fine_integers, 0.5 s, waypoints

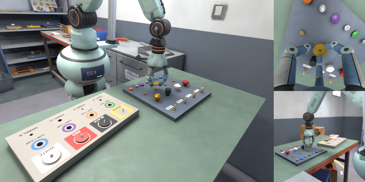R 428 171 64, 1 0 -100, -16 99 0, 33, tips 0 -23 147, 22 13 146, -22 12 146. Base. Camera 922 -316 383, -70 53 -47, 59 81 4
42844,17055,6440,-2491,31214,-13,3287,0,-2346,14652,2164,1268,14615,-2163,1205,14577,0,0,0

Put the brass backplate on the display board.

49275,-1517,8063,-2492,31232,-9,1829,0,-1390,14300,1125,594,14169,-1163,679,14163,-1,-6,0
